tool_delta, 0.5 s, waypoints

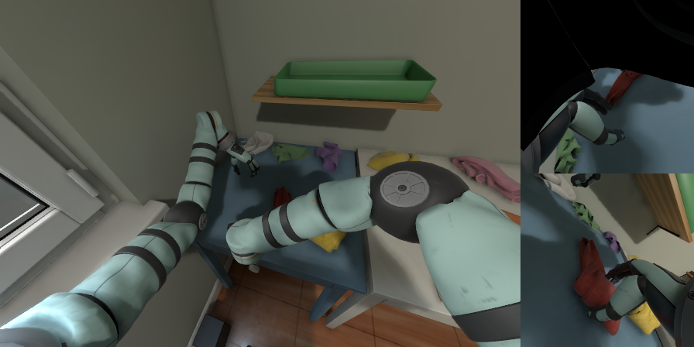R 28 496 289, 18 96 21, 63 -28 73, 54, tips 13 7 104, 18 74 105, 3 72 105. L -84 417 449, 0 100 0, -96 0 29, 40, tips 13 -13 104, 18 -65 105, 4 -66 105. Base. Head 17 29. Camera 1259, -5 68 73, 100 8 0

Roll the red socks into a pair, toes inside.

R500504501514500500484t500507500i500491500m500491500 L500500500500500500499t500500500i500501500m500500500 B500500500
